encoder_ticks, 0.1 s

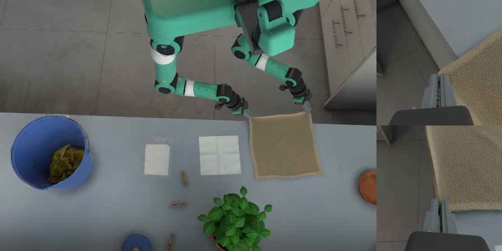R joints -67 -10 98 1 -52 -1, 137 128 36, 22 54 -81, 92 -38 0, 3. L joints 47 -26 110 -1 -49 1, 180 397 37, 38 43 -82, 74 -68 -1, 3. Torso joints 225. Base. Camera 644 -316 1491, -34 10 -93, 26 97 1
1286,1931,3163,2054,1459,2042,3,2583,1752,3302,2040,1488,2055,3,225,0,0,2048

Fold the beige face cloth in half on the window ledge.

1288,1922,3179,2047,1463,2047,5,2582,1750,3312,2045,1487,2049,5,225,0,0,2048
